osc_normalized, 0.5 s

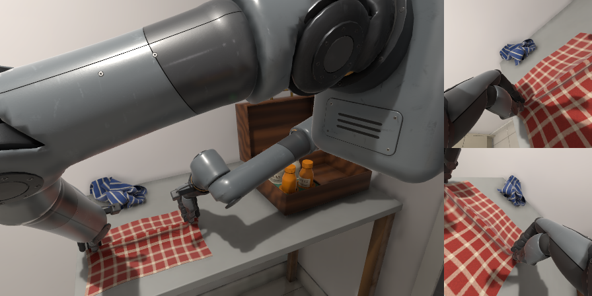R 462 193 49, 0 0 -100, 100 -1 0, 0, tips 13 39 124, 24 49 124, 6 52 126, -13 48 121. L 508 433 47, 1 -1 -100, -98 19 -1, 0, tips 15 -39 123, 24 -51 125, 6 -51 124, -13 -47 121. Camera -134 461 537, 77 -50 -40, -56 -83 -3

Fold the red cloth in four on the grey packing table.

[0.001, 0.002, 0.085, -0.008, -0.019, 0.005, 1.00, 0.000, 0.000, 0.000, 0.000, 0.000, 0.000, 0.000, 0.000, 0.000, 0.000, 0.000, 0.000, -0.001, 0.004, 0.097, 0.000, -0.009, -0.001, 1.00, 0.000, 0.000, 0.000, 0.000, 0.000, 0.000, 0.000, 0.000, 0.000, 0.000, 0.000, 0.000]
